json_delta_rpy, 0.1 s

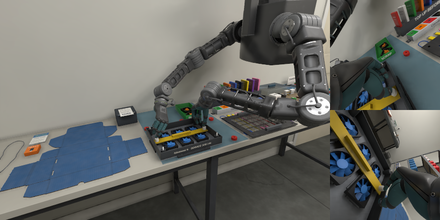R 628 177 853, 50 14 -85, -23 97 3, 14, tips 15 25 125, 15 65 124, 6 43 74, -10 40 66. L 387 119 854, 1 2 -100, -23 97 1, 27, tips 18 -27 123, 24 -69 125, 6 -69 125, -10 -40 66. Base. Camera 656 941 1292, -10 -92 -38, -99 13 -6

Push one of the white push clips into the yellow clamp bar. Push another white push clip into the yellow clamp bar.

{"right": {"position": {"x": -0.3, "y": -0.4, "z": -0.4}, "grip": 0.18}, "left": {"position": {"x": -0.1, "y": 0.4, "z": -0.3}, "grip": 0.31, "thumb": {"thumb_x": -1.0, "thumb_y": 0.8, "thumb_z": 0.2}}}
